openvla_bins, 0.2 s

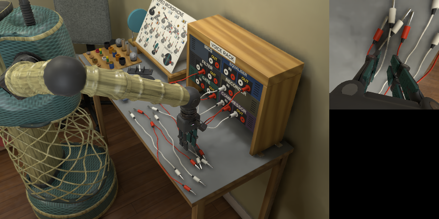R 97 136 1362, 3 78 63, -84 35 -40, 27. Camera 1827, -3 -76 -65

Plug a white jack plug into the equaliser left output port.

128 136 134 128 128 128 40
